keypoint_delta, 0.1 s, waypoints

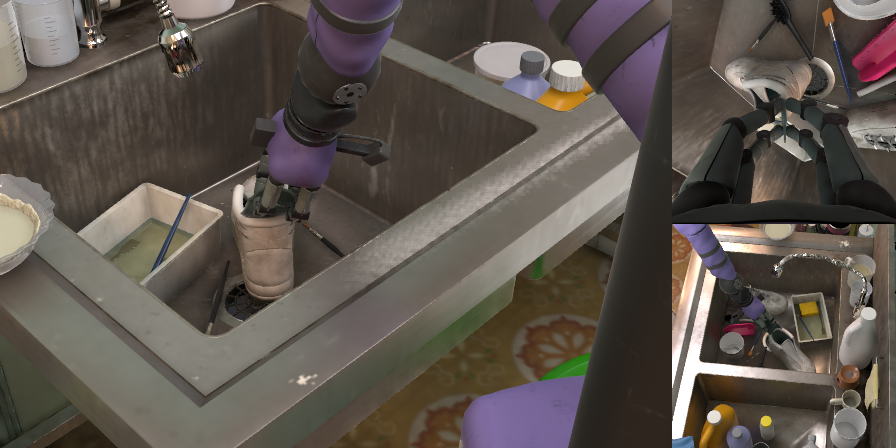R -63 634 866, -27 88 38, -2 39 -92, 0, tips 18 -6 148, 18 9 148, -18 8 148, -18 -8 148. Camera 796, 0 61 79, 100 0 0

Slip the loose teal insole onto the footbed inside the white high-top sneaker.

R500500501501500499501500499t500522488i500469483m500471483r500529482
